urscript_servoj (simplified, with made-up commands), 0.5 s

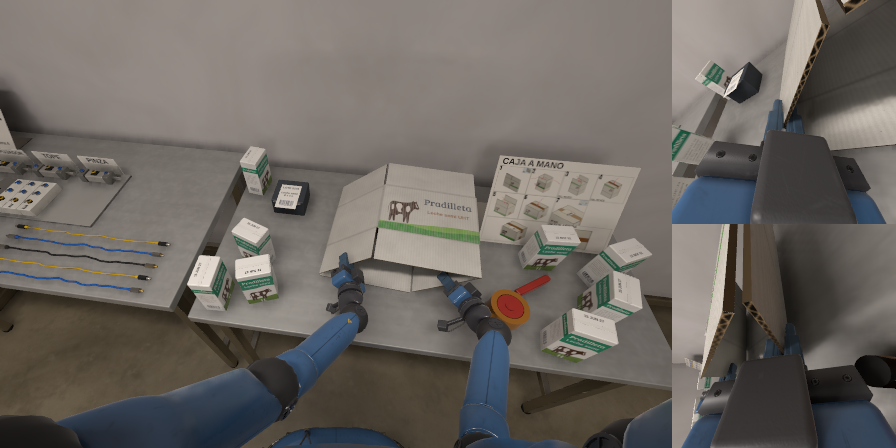R joints 29 -1 73 74 -41 -38, 563 -324 79, 89 23 -40, -15 -68 -72, 7. L joints -38 22 37 -103 -42 72, 628 -29 83, 96 7 -26, -15 -68 -72, 7. Torso joints 776. Base. Head 0 52. Camera 106 0 916, 62 0 -78, 0 -100 0
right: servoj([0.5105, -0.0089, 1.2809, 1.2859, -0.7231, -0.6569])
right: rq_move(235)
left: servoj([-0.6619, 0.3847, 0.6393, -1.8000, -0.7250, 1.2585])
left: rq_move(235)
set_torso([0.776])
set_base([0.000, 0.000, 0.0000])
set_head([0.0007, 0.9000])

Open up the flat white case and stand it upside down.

right: servoj([0.3384, -0.0811, 1.4971, 0.7901, -0.5652, -0.3379])
right: rq_move(255)
left: servoj([-0.5585, 0.2288, 1.0044, -1.4815, -0.5125, 1.1127])
left: rq_move(255)
set_base([0.000, 0.000, 0.0002])
